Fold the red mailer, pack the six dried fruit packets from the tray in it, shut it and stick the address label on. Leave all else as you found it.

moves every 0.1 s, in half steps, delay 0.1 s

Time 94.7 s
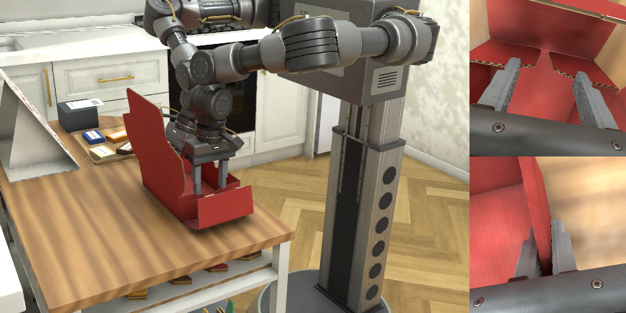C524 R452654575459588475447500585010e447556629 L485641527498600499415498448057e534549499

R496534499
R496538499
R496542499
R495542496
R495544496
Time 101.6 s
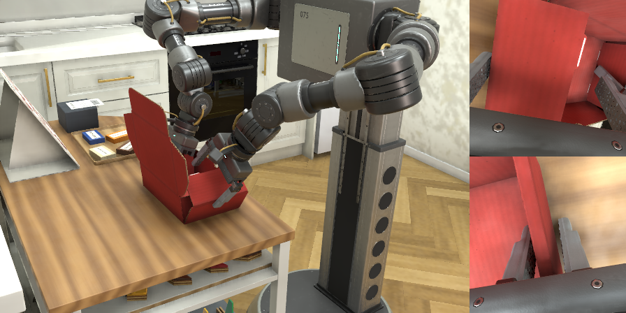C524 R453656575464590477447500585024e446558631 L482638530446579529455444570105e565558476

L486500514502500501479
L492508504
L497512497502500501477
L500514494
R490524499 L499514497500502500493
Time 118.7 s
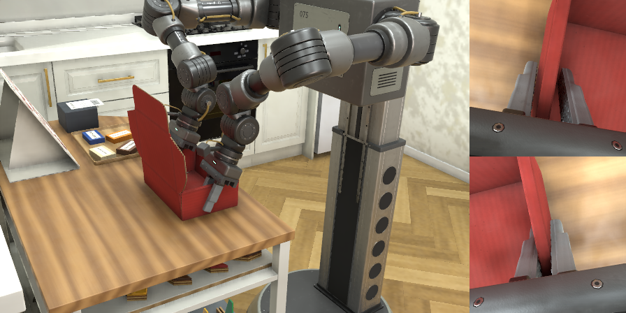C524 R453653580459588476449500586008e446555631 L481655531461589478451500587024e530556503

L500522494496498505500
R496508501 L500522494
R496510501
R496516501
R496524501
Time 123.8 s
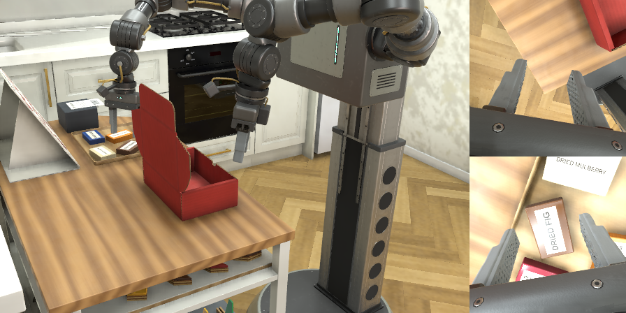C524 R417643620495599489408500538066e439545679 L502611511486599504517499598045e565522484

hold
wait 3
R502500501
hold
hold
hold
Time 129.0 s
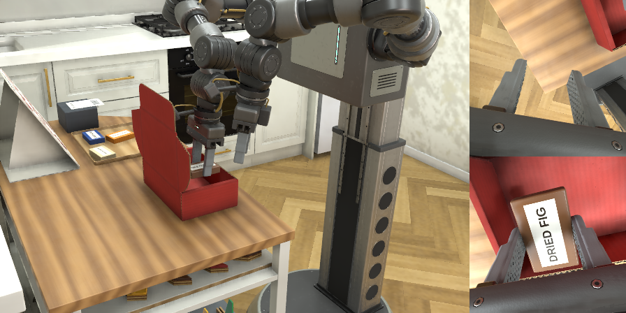C524 R479638548490599494449500586049e466544604 L502612511486599504517499598045e565522484

hold
hold
hold
R498500499
hold
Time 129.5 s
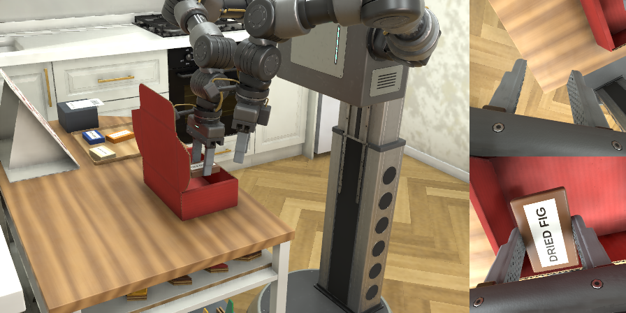C524 R479638548490599494449500586049e466544604 L502612511486599504517499598045e565522484

hold
hold
hold
R502526501
R501554503
R499568504
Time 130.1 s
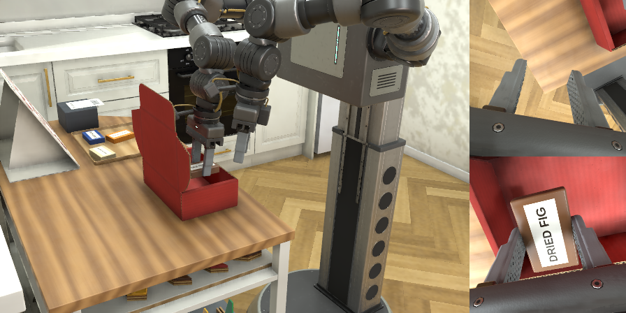C524 R478639548490599494449500586049e466545604 L502612511486599504517499598045e565522484

R497560503
R499550502
R501542503
R501532503
R501528503500500500514
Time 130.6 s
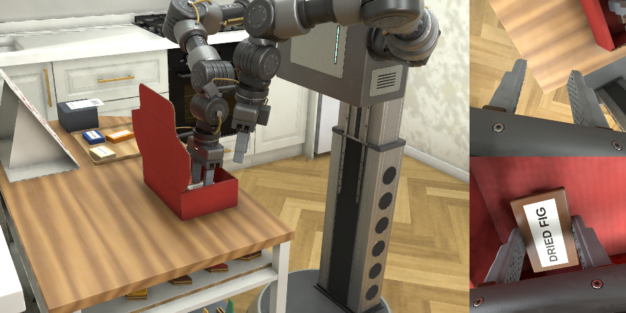C524 R478654548490599494449500586049e466556602 L502612511486599504517499598045e565522484

R500514500500500500512
R500506500
hold
hold
hold
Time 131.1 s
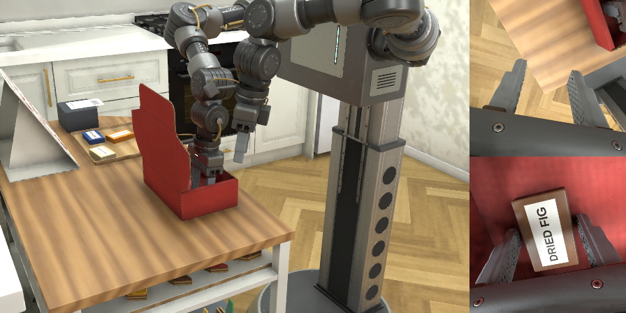C524 R478657549490599494449500586061e466559602 L502612511486599504517499598045e565522484

hold
hold
hold
R499500502
hold
R499500502
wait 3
R500454500
R499410502e495430509
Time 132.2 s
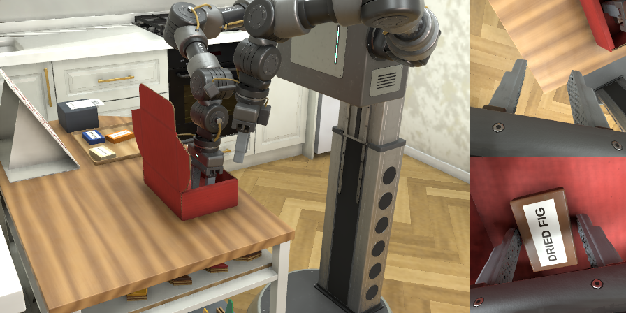C524 R478657549490599494449500586061e466559602 L502612511486599504517499598045e565522484

R495386509
R489398524
R472430554500498500500
R456464582500494500503
R446490600
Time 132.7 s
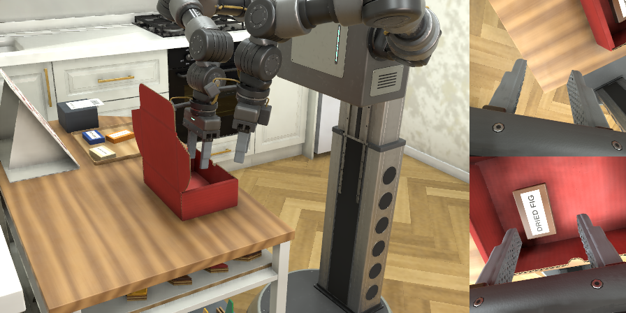C524 R475635556489599494448500586061e461542609 L503612511486599504517499598045e565522484

R444494603503494499500
R446494604503494499500e450484595
R446494604502494501500e454482600
R445494601500494500500
R443496601500494500500
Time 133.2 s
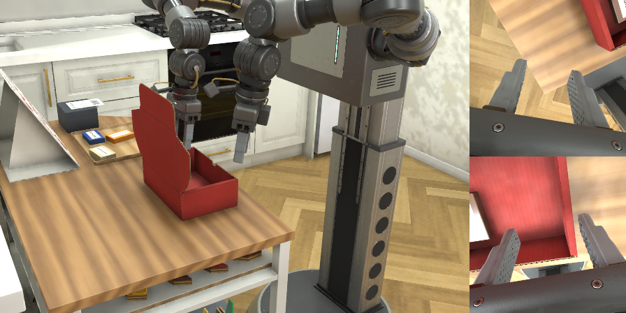C524 R461633581489599493444500583064e447538632 L502612511486599504517499598045e565522484

R437502599501494498500
R430506596500494500500
R426510588500494500500
R424514583502492501500e487510595
R420516582502492501500e494510589
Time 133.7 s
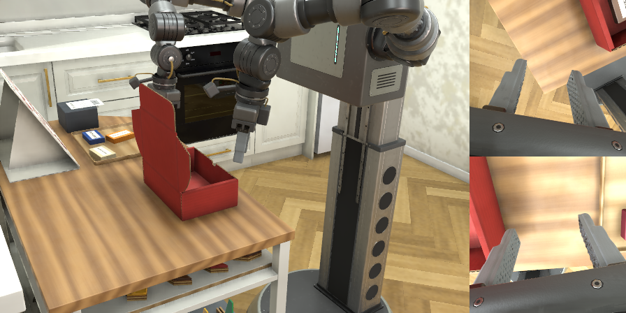C524 R445634604490599492440500580064e440539660 L502612511486599504517499598045e565522484

R418516581502492501500e498508590
R418516581500494500500e502512585
R418516581500494500500e504514578
R419516584500494500500e507512570
R421516580500492500500
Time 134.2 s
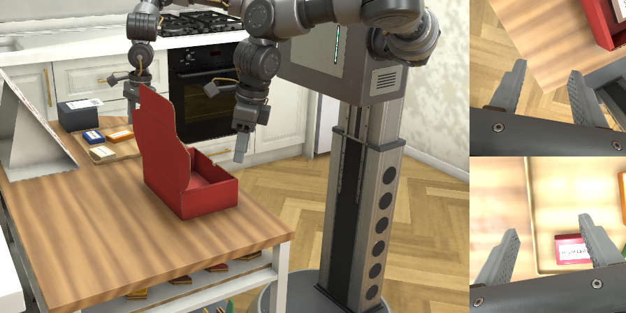C524 R425638624491599492435500576064e439542681 L502612511486599504517499598045e565522484

R420516582499492502500
R423516579499492502500
R433514570e507526541
R445510555500496500500e504522525
R468506531e502516513
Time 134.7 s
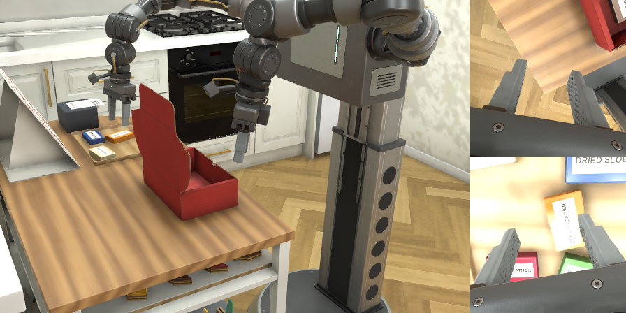C524 R407642643491599491430500572064e441546695 L502612511486599504517499598045e565522484

R487502512
hold
hold
hold
hold
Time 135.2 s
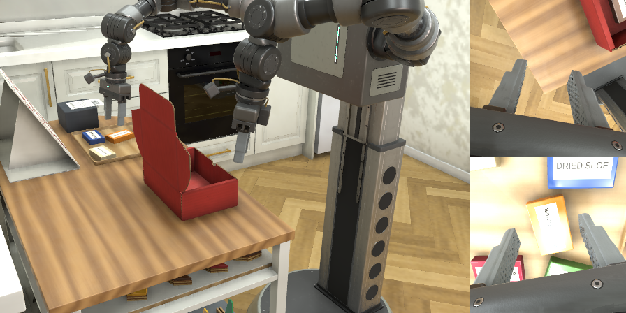C524 R404643645491599492430500571064e442548697 L502612511486599504517499598045e564522484

R508526507500498500500
R516550514
R517560519
R509552512
R504542506
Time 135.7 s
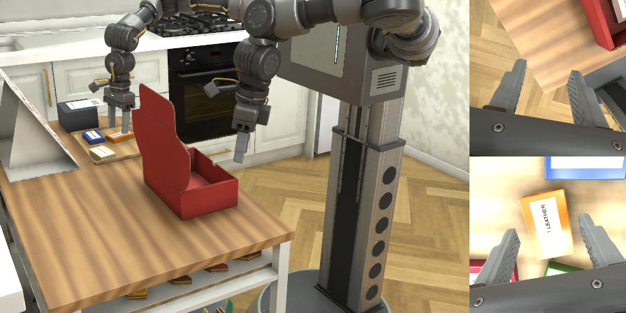C524 R406652648492599492429500571064e442552698 L502612511486599504517499598045e564522484

R502532501
hold
R500506500
hold
R502500501500498500460
R502500501500498500460
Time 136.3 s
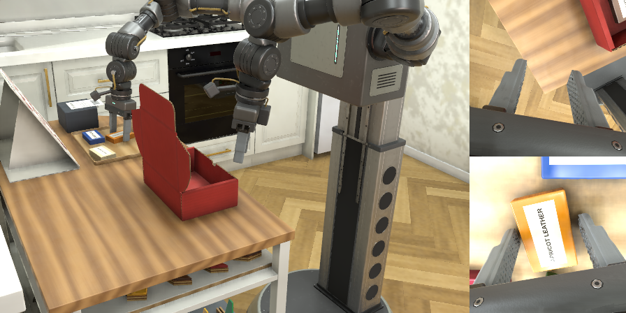C524 R406657648491599491429500571064e441556698 L502612511486599504517499598045e564522484

R500500500500500500460
R500500500500500500460
R500498500500500500490
R500498500500500500490
R500500500500500500490
hold
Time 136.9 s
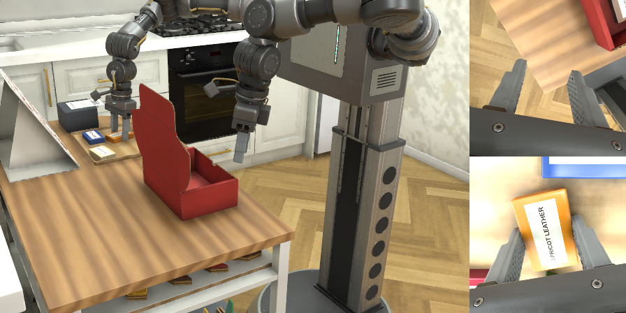C524 R406657648492599491429500570049e441556698 L502612511486599504517499598045e564522484

hold
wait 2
R506458494500502500500
R514420484500504500500
R536414460500506500500e502448494
R558440438502508501500
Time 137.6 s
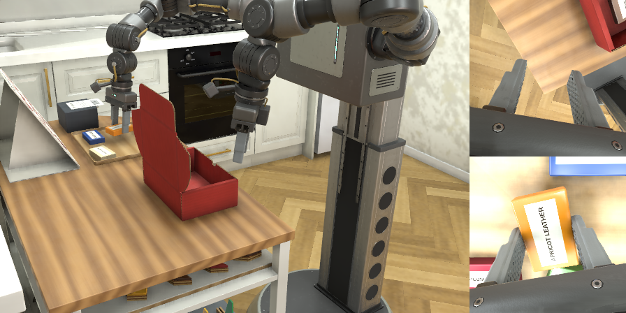C524 R408648646491599491430500571049e442552699 L502612511486599504517499598045e564522484

R571464419502506501500
R572476415500506500500
R572482415501506498500
R574482416501508498500
R576480417500508500500
